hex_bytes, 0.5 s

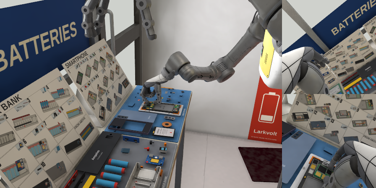R 41 583 1120, -7 99 -16, -93 -1 36, 9, tips 17 33 122, 18 68 124, 7 47 80, -11 43 71. L -37 118 542, 0 100 0, 96 0 -27, 104, tips 9 10 133, 25 -112 135, 6 -113 135, -11 -113 131. Base. Camera 1464, 0 43 90, 100 1 0

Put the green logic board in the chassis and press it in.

7FF7E480578F80A7EDD867EE7C47FF7F483F800800800800800800800800800800800800800000800800800800800800800800800800800800800800800
